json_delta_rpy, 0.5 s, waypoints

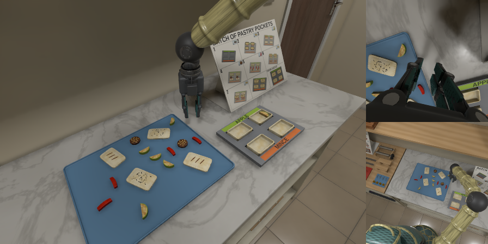R 793 -160 72, 0 0 -100, -53 -85 0, 29. Base. Camera 333 174 499, 64 -41 -65, -57 -82 -6

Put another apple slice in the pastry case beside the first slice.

{"arm": {"position": {"x": 51.2, "y": 53.8, "z": -12.9}, "rotation": {"roll": 0.5, "pitch": -0.3, "yaw": -9.3}}, "base": {"forward": 0.5, "left": 0.0, "turn_left": 0.0}}
